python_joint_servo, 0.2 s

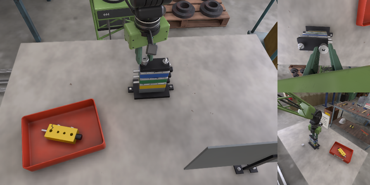R joints -1 26 100 0 54 170, 807 8 168, 0 0 -100, 18 -98 0, 27. Torso joints 631. Base. Camera 1205 -108 638, -52 13 -85, 21 98 3
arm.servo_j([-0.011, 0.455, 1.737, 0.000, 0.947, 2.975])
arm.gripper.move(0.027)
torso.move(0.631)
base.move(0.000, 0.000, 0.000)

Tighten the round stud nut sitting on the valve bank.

arm.servo_j([-0.011, 0.455, 1.737, 0.001, 0.947, 2.853])
arm.gripper.move(0.042)
